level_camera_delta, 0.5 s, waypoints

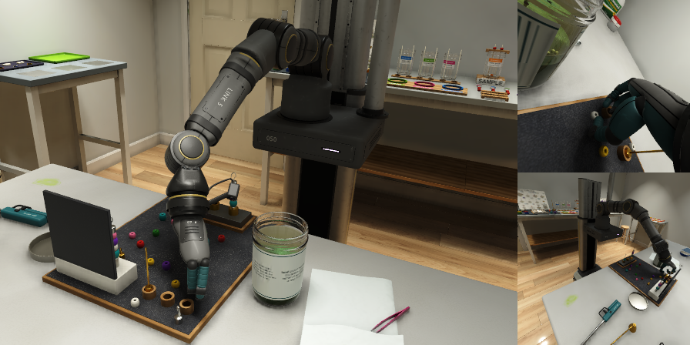R -75 433 531, 1 100 -5, 16 -5 -99, 11, tips 15 23 91, 15 56 92, 5 37 62. Base. Camera 1201, 2 40 92, 100 -4 0

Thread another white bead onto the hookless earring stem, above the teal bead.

R500519500500500500492t500505500i500494500m500500500 B500500500
